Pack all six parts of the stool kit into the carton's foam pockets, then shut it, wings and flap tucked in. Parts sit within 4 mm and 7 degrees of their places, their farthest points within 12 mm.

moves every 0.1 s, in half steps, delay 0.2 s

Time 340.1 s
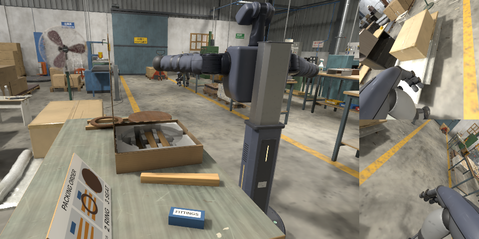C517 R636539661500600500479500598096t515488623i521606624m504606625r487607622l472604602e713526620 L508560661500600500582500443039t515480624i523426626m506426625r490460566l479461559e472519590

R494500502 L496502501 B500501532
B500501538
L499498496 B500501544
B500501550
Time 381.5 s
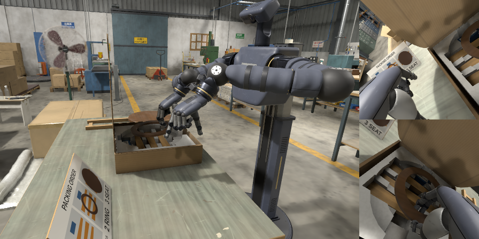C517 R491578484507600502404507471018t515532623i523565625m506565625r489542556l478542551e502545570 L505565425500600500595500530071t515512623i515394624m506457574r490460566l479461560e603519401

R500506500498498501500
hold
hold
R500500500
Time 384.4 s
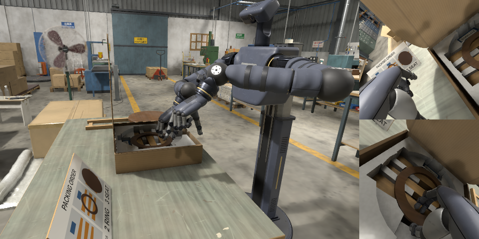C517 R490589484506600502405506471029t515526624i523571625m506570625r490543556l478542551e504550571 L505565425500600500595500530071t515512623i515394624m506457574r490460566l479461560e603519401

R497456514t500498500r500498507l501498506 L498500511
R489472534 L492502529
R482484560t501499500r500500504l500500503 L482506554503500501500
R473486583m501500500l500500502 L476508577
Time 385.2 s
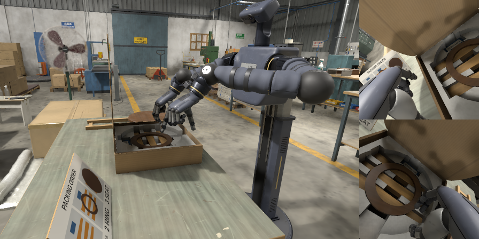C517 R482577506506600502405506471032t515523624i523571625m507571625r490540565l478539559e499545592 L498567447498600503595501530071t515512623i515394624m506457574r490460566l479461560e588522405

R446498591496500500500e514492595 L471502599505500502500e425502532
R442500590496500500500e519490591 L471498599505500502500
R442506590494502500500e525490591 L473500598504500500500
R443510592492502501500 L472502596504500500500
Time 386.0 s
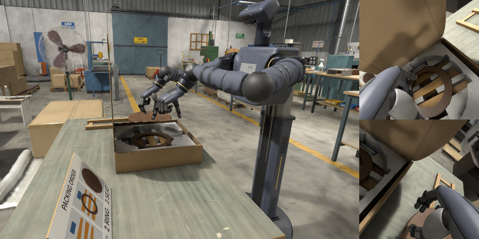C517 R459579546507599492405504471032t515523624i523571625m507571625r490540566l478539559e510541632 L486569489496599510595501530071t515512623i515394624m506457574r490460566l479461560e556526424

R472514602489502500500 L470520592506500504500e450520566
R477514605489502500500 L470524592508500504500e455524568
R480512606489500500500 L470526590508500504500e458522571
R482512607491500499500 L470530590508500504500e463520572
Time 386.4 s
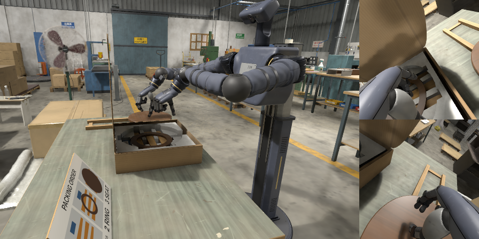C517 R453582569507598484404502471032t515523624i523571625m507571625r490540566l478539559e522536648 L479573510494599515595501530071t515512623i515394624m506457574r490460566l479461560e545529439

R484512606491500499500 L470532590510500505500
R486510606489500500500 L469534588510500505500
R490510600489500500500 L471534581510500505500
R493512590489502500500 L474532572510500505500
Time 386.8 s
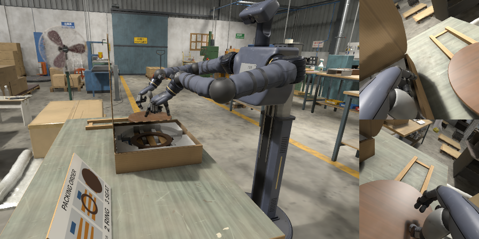C517 R449585592508597477404500470032t515523624i523571625m507571625r490540566l478539559e533529658 L472580530492597522595501530071t515512623i515394624m506457574r490460566l479461560e538535455

R494512570492502501500 L481530552510500505500e493520543
R496514542494500500500 L490526529508500504500
R498512518 L497518510
R500506504 L501508502503500501500
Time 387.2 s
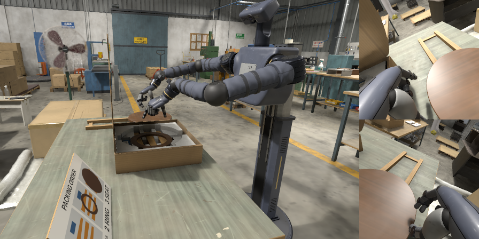C517 R448587607507595470404498471032t515523624i523571625m507571625r490540566l478539559e538526662 L468587543490595528595501530071t515512623i515394624m506457574r490460566l479461560e536540465

L500502500
hold
hold
Rt500498501i500502501
Rt500491502i499510503m499492496
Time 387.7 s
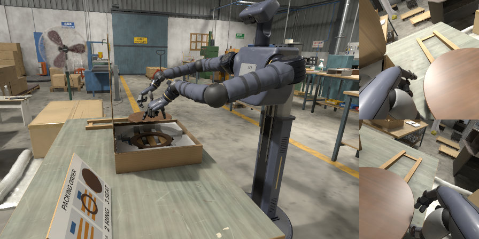C517 R448588608507595470404498471032t515523624i523571625m507571625r490540566l478539559e538526662 L467588543489595529595502530071t515512623i515394624m506457574r490460566l479461560e536540465

Rt500479502i496522502m498476477
Rt500471499i495528499m499475462
Rt500474497i495523496m499485461
Rm501495473
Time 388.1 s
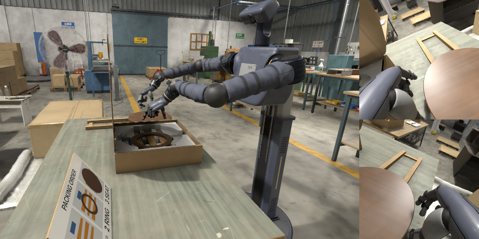C517 R448588608507595470404498471051t515504626i521592628m505548603r490540566l478539559e538526662 L467588543489595529595501530071t515512623i515394624m506457574r490460566l479461560e536540465

Ri496505498m501499488
Rm501499494
hold
hold
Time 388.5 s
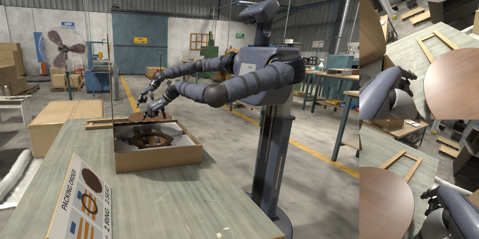C517 R448588608507595470404498471071t515488623i515605624m506543575r490540566l478539559e538526662 L467588543489595529595501530071t515512623i515394624m506457574r490460566l479461560e536540465

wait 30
R500502500i500497501 L500502500
R500518500t500503501 L500518500
R502534499 L499534503
R501540497 L499540503
R500536496 L498536505
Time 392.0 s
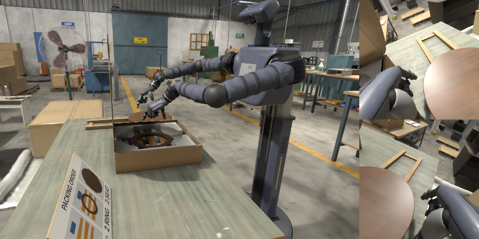C517 R448590608507595470404498471070t515488623i515603624m507543574r490540566l478539559e538526662 L467590543489595529595502530071t515512623i515394624m506457574r490460566l479461560e537541466

R504524488 L498522511
R508508482 L496508517
R508500480 L495500521
R506498481 L494500519e495494521
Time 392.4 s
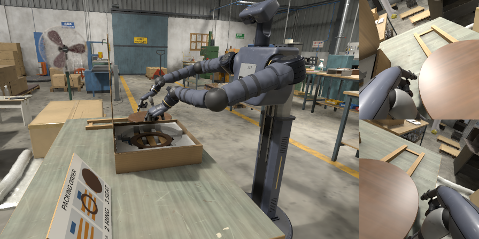C517 R448597606507595470404498471067t515491624i515602625m507543574r490540566l478539559e537529661 L467597545489595529595501530071t515512623i515394624m506457574r490460566l479461560e537545469

L497500516t504499501
R501500487t506501501 Lt507498502
R502500489i504498501 Lt509497502i503501501
Rt508502501 Lt511496502i504502501
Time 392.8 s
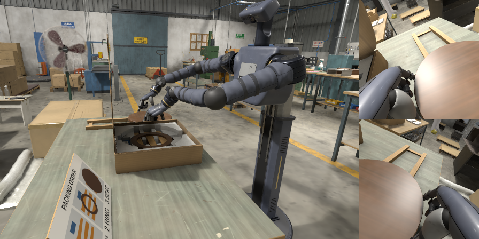C517 R449597604507595471404498471068t510490623i512603624m507543574r490540566l478539559e537529661 L466597547490595529595501530074t508515621i513393623m506457574r490460566l479461560e537544471

R502498489t510502501i505498501 L499496509t512496502
R503484486t511503502 L498482511t513495502i505502501
R504464483t511503502i505497502 L499462513t514494503
R507446472t512503502i506496502 L502442506t515494503i505503502
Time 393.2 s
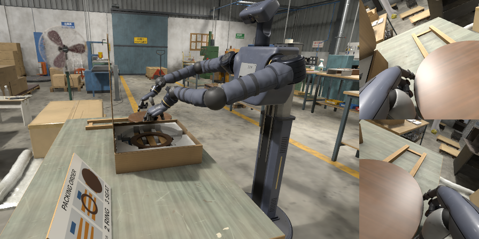C517 R449596604507595471404499472068t511490623i513604624m507543574r490540566l478539559e537529661 L466597547490595528595501530074t509515622i513393623m506457574r490460566l479461560e537544471

R512438457 L505432492t517494503
R514434439t514503502i507494503 L509430473t518494502i506504502e495462463
R514434424t515504502i507493503 L510432458t520493503i506505503
R516446413t516504502 L510442447t520493503
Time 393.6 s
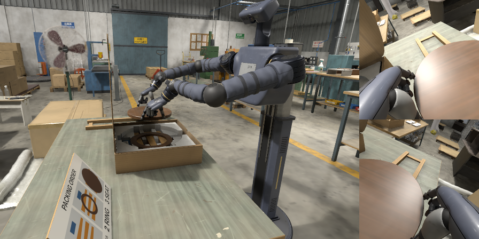C517 R450585599507596471404498472069t510490623i513605624m507543574r490540566l478539559e537526662 L466585542489595528595502530075t509514622i514392623m506457574r490460566l479461560e536539465

R517458404t517505502i508493502 L512456440t521491503i506505502
R519472397t508508503i504492503e465518475 L513470433
R520484394t505514504i502487504m500500497r500500497l501500498 L515480430t523490503
R519490392i502486504 L515488430i505506503e530490438
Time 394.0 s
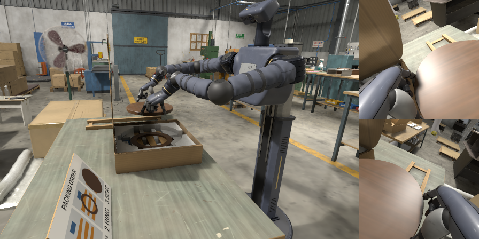C517 R451577586507596471404499472069t511490623i514604624m507543574r490540566l478539559e534528659 L468577528489595528595502530075t511514622i515393623m506457574r490460566l479461560e538535454

R520494394t507512503m500500497r500500497l501501497 L512492429t522490503
R521496396t509514504i505484505m500500497r500500497 L511492427i505507503
R523496395t509513504i505485505m500500497l501500498 L514492429t520489503
R525494395t509512504m500500497r500500497l500500498 L514492429t520488503i504508502
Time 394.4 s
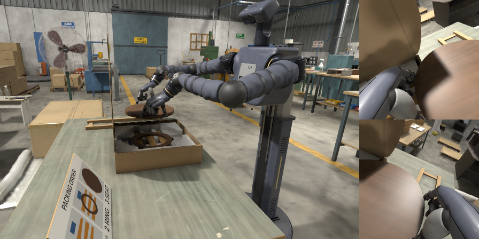C517 R454576565507595471404499473067t505492623i510604623m507543570r490540562l479540556e523535650 L471576508490595528595502530075t514515622i516393623m506457574r490460566l479461560e548534435

R525494395t510511504i505487504m500500497l500500498 L512492429e543490450
R523494395t510511504i505489504m500500497r500501497l500500498 L512492429t520487503i503508502e543486454
R523496395t510509503i505490503m500500497r500501497l500501498 L511492427e544488458
R525498395t510508503i505491503l500501498 L512494429t519486504e544492462
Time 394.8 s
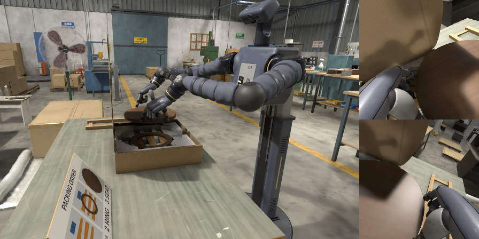C517 R456576546507595471404499473067t505491623i510603624m507543567r490540559l479540554e514541638 L474576489490595528596501530074t515515622i516394623m506457574r490460566l479461560e559532423

R525500395i505492503m500501499r500501499 L512498429t519485503i502510503e546492464
R525502397t510507503i505493503 L510500430i502512504
R525506397t510508503i504495502m500501501r500501501l501500501 L510504430t519484504i502513504
R523510397t510505503i505496502m500500503r500500502l501499502e474516420 L511510432i503514504
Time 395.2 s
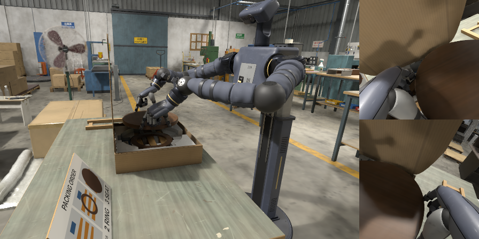C517 R459577527507595471404499473068t505490622i510603624m507544565r490542557l478541552e507546623 L477577470490595528596501529074t515515622i516394623m506457574r490460566l479461560e570531414

R523514402t510506503m500500504r500499503l501499503e479514422 L510512434t519484504
R522514415i505496502m500499504r500499503l500499503e487514432 L506510449t519484504
R520510433r500500503 L504508466t519483504
R516502458t510507503i504492503 L501502491
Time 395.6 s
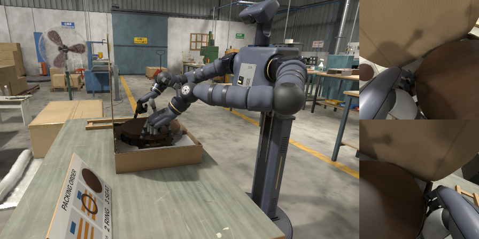C517 R461580511507595471404499473069t505490622i510604624m507544568r490541560l479540554e504548611 L479580455490595528595501530073t515514622i515396624m506457574r490460566l479461560e578531410

R514498475t510514504i504487504m500500499r500500499 L497496510t518483504
Rt510518505i505482505m500500497r500500497l500501498
Rt510514504i505485504 Lt518482503
Rt510512504i505489504m500500497r500500497l501501498
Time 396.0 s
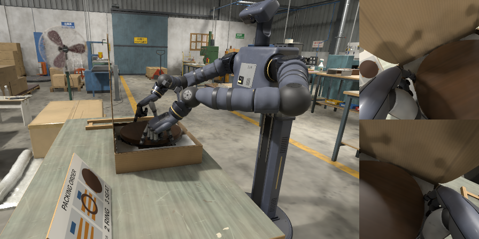C517 R462582506507595471404499473067t505491623i510603624m507543568r490541561l478540555e503550605 L480582449490595528596501530072t516513623i515396624m506457574r490460566l479461560e582531408

Rt510511503i504490503m500500497r500501497l501501498
Rt510506503i504494502m500501498
R513494482t510504503i504497502m500501500r499501500 L496490518
R514494480498496501500t510503502i504497501m500500502r499500502l500499501 L497492516500500500500
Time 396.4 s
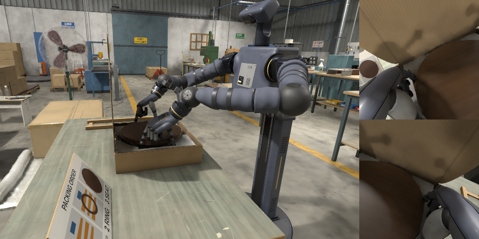C517 R462582506507596471404499473065t505492623i511601624m507544565r490542558l479541553e503550605 L480582449490595528595501530072t515513623i515396624m506457574r490460566l479461560e582531408

R515494477501496502500i504498501m500500503r500499503l500499503 L499492513
R514494480t510503502i504498501m500500504r500499504l500498503 L497492516t519482504
Rt510502502i504499501m500500504l501499503
Rr500500503
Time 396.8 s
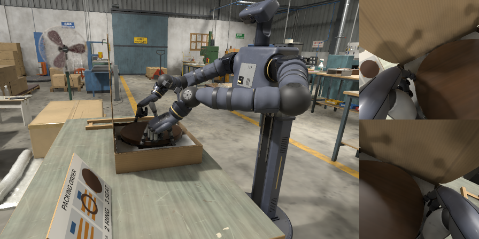C517 R462582505507596473404499473067t505491623i510602624m507544567r490541560l478541554e503550604 L480582448490596527596501529072t515513623i515396624m506457574r490460566l479461560e582531408

Rm500500502l500500502 Lt520482504
Rm500500502r500500502
hold
hold
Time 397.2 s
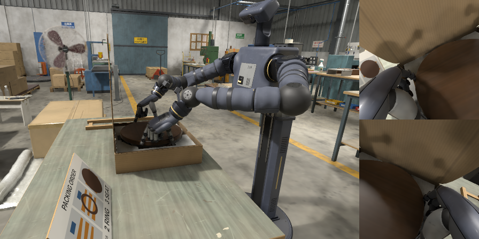C517 R462582505507596473404499473067t504491623i510603624m507544571r490541563l479540557e502550604 L480582449490596527596501530071t515512623i515396624m506457574r490460566l479461560e582531408

R511494485 L495492521
R510496488t511502502 L494494524t519483503
hold
Ri505497502l501500500 L495492521
Rt511503502i505496502m500500499r500500499
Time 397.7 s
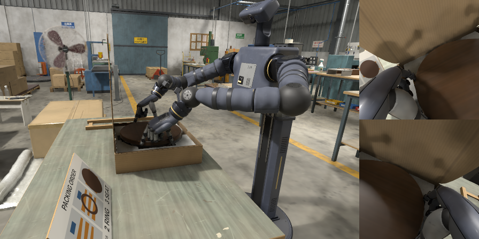C517 R462582506507596473404499473067t504491623i510603624m507544572r490541564l478540558e503550604 L480583449490596527596501529070t515511623i515396624m506457574r490460566l479461560e582531408

Rl501500499
Rt510504502i504494502m500500498r500500498
Rm500500498l500500498 Lt519484502
Rt510503502
R513494484t511501502i505496502 L497494520501500502500
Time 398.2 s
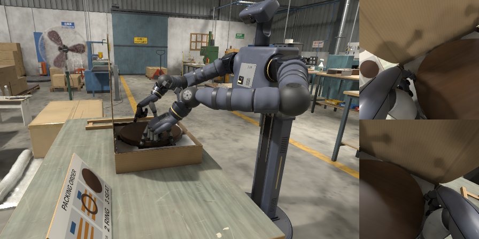C517 R462583506507596473404499473066t505493623i510604624m507544570r490541562l479540557e503550604 L480583449490596527596501529070t516511623i515396624m506457574r490460566l479461560e582531409

R515502484501496502500 L499500520498500501500t518485503
R515508484503496503500t511501502m500500501r500500501l500500501 L500504522497498499500
R513508482506496504500i505496502m500500502 L498506522495498498500
R513506482506496504500r500500502l500500502 L495506521495500498500i504513503
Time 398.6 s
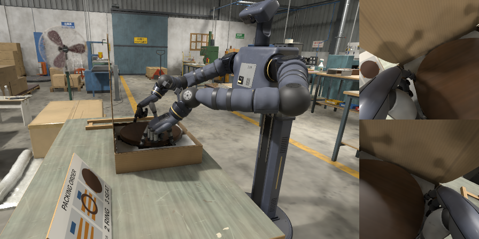C517 R462584506506596474404499473067t504492623i510605623m507544569r490541562l479540556e503550603 L480584449490596524596502529071t516512623i515396624m506457574r490460566l479461560e581531409

R513504482503496503500t511501502 L495504521495500498500t518485503
R513504482503498503500m500500501 L497502520496500500500
R511504483505498502500t511501502i505496502r500500501 L496500523497500499500
R511506483505496502500m500500501 L496500523497500497500
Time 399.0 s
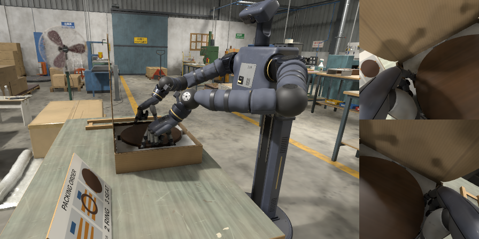C517 R463586506505598479404499472068t504492623i510605623m507544571r490541564l478540558e502550602 L480586449492598519595502530070t515512623i515397624m506457574r490460566l479461560e580532410

R511508485504496500500 L493498522496500500500
R510510488504496500500m500500501l501499501 L494498519496502500500
R507510497 L498498511
R504510505501498497500 L501496502500500500500t517485503
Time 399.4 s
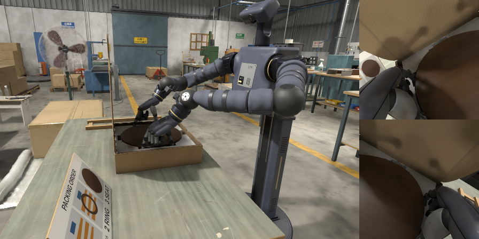C517 R463586505502599484404497472069t503491623i510606623m507544572r490541564l478540558e502550599 L481588449493599514595502530070t516512623i515397624m506457574r490460566l479461560e578532410

R502508506503500497500 L500496500t515487502i504510503
R500504506 L500490500498500501500t510492501
R500492504 L498478501t507494501i501505501
R500476506 L498464501t504497501i501504501
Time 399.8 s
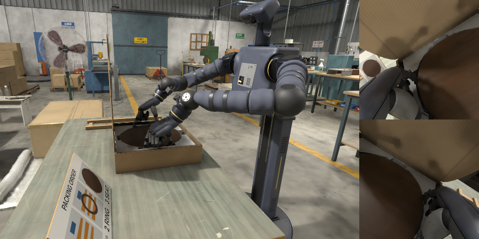C517 R463587507500599485404496471069t508492623i514608623m507544573r490541565l479539559e502550600 L481588448494599513596502529060t523505625i518404626m506457574r490460566l479461560e579532410

R498458511 L500450494t503499500i501501500e504470492
R496452518t502499500i500501500m500500501r500500502l500500501e490472514 L505448485t497504499i498495499e507470491
R496458518i500501500 L506458483t490509498i497489497
R496476512 L504476488t489509498i496488497
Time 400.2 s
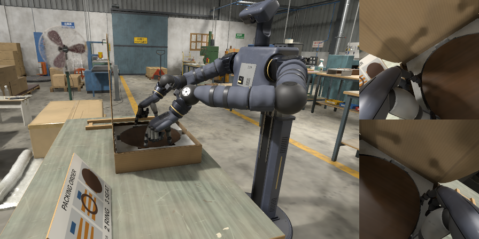C517 R462581509502599486404498471065t515492624i515601625m507544573r490541565l479539559e501546602 L481581446494599513596503529055t528502626i520408627m506457574r490460566l479461560e580527409

R497492503 L502492495t492506498
L500498500
hold
hold
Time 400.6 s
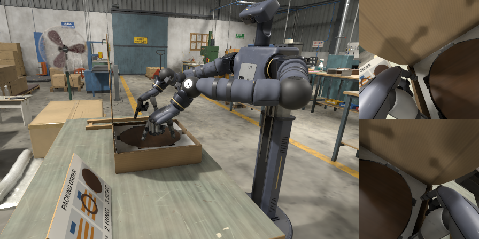C517 R462576511502599486404498471067t515491624i515602625m507544574r490541566l479539560e500544603 L482576444494599513596502529070t516511623i515395624m506457574r490460566l479461560e581526408

R499498503 L500498500
R500496504 L499496498
R499496503 L499496498499500498500
hold
hold
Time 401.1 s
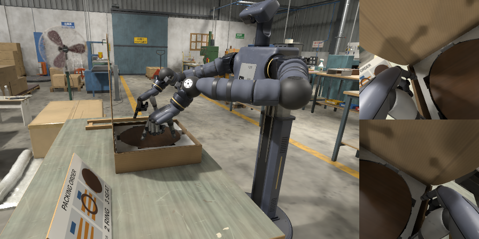C517 R462576511502599486404498471067t515491624i515602625m507544574r490541566l479539560e500544604 L482576444494599513596502529071t515512623i515395624m506457574r490460566l479461560e581526408

hold
Lm500500501
Li502500500m499499512r500501504l500500501
Li504500500m498488532r499499525l501502514
Li505499500m498460546r496473550l499490538
Li504499500m498441537r496440549l493459546
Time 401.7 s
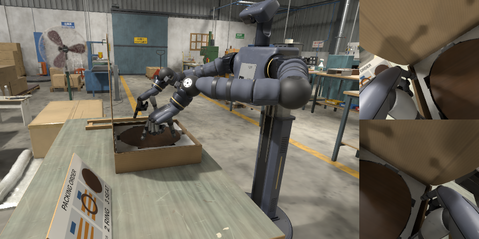C517 R461576511502599486404498471067t515491624i515602625m507544574r490541566l479539560e500544604 L482576444495599513596502529071t515512623i516395624m506457577r490460567l479461560e581526408

Lm500457519r498440528l491438529
Lm500476502r501465506l494449506
Lm500489499r501485498l499474494
Lr500492499l501491496
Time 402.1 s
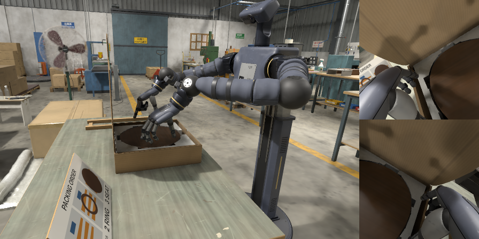C517 R461576511502599486404498471067t515491624i515602625m507544574r490541566l479539560e500544604 L482576444495599513596502529096t515512623i521394624m504402626r487404623l472414609e581526408

Rm500500501 Ll501495498
Rt500499500i502501500m499501510r499500503l500500501
Rt500498500i504502500m498513534r499501525l501498514 Ll500498499
Rt500497499i505503499m498543547r496526550l499510538
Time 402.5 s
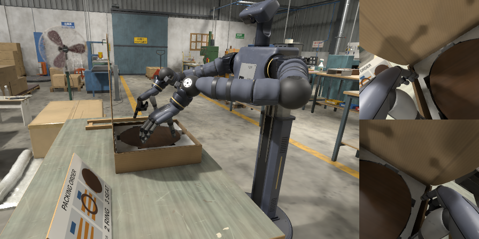C517 R461576511502599486404498471067t515491624i515602625m507544574r490541566l479539560e500544604 L482576444495599513596502529096t515512623i521394624m504394625r487394622l472398603e581526408

Ri504503499m498557538r497555550l494540546
Rm499549516r499557529l491561529
Rm500521502r501537506l494551506
Rm500509500r501516498l499526495
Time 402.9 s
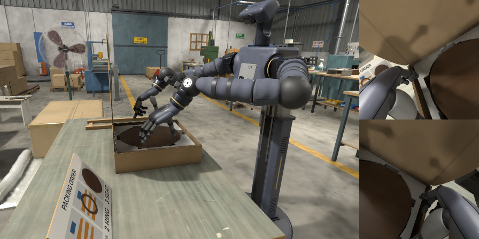C517 R461576511502599486404498471093t515488623i520602625m504590625r486577622l476561606e500544604 L482576444495599513596502529096t515512623i521394624m504394625r487393622l472396602e581526408

Rr500510498l501510495
Rl500506497
Rr500504500l500504498
R497492499t500511501i500495500m500494500r500492500l500494503 L499496498503498501500t500489501i500511501m500507500r500506500l500505503
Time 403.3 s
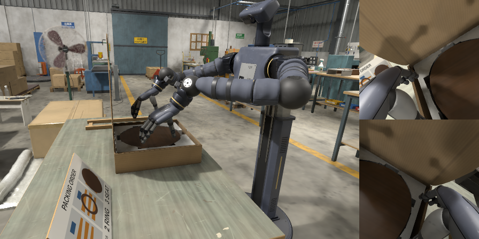C517 R461576511502599486404498471096t515488623i521602625m504605626r488604622l472601604e500544604 L482576444495599513596502529096t515512623i521394624m504394625r487393622l472396602e581526408

R491474493501500502500t500516502i500490500m500489500r500487500l500491505 L496484489508496504500t500483501i500517501m500512500r500512500l500509505
R484450485500500504500t500515501m500489500r500488500l500491504 L492474478512494508500i500515501m500512500l500509505
R478426481499500509500t500512500i500495498m500489500r500488500l500490503 L488466468518492513500t500487500i500513500m500512500r500511499l500509504
R477408479499500513500t500510500i500493499m500489500r500488500l500488502 L489462464522490513500t500486500i500513500m500512500r500511500l500511503
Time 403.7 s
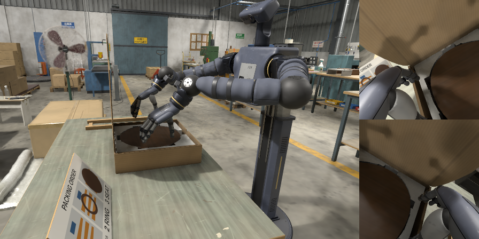C517 R460573511502599486404498471086t515497624i521596627m504600626r488598622l472597606e499543603 L481574443493599515595502531085t515502624i521405625m504400625r487400622l472400605e581526408

R483400477500500517500t500512500i500489500m500488500r500488500l500485501 L489460464526488514500t500486500i500512500m500512500r500512500l500512501
R487396481499502520500t500511500i500488500m500488500r500488500l500495500e486448473 L488458462527488515500t500494500i500505500m500512500r500512500l500512500
R493394486497502520500t500503500i500493500r500497500l500499500e488444479 L489458459525488516500t500497500i500505500m500511500r500512500l500509500
R498394488498502522500t500503499i500498499m500498499r500497500l500499500e491448482 L488454457525488516500t500498500m500505500r500505500
